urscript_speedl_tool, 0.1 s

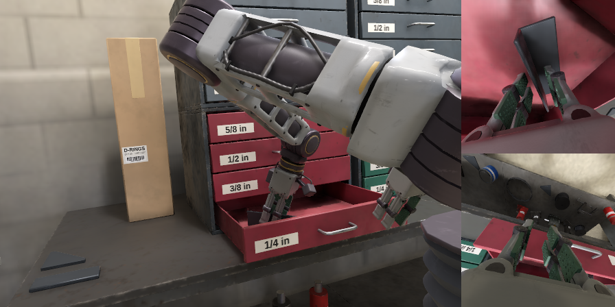R 362 269 712, -17 86 48, -94 0 -33, 30. L 94 292 812, -32 93 18, -51 -1 -86, 34. Camera 329, -1 13 99, 100 8 0

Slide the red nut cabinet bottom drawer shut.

speedl(in_tool([0.000, 0.000, 0.000, 0.00, 0.00, 0.00]), a=5) # right
rq_move(187) # right
speedl(in_tool([-0.003, 0.010, -0.181, 0.00, 0.00, 0.00]), a=5) # left
rq_move(178) # left
